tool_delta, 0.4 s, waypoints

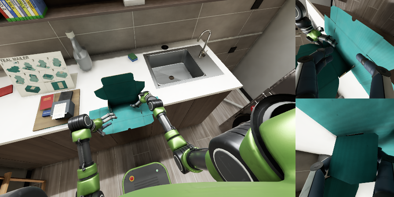R -105 799 524, -75 61 26, -18 19 -96, 54, tips 0 -15 147, 12 57 146, -12 56 146. L -233 742 322, 56 62 55, -53 78 -34, 57, tips 0 38 146, 12 -36 147, -12 -37 147. Base. Camera 1743, 0 83 55, 100 0 0

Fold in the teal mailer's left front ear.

R511504507503502497485t500504499i500496502m500500500 L548583484529492488501t500500500i500500500m500500500 B500500500
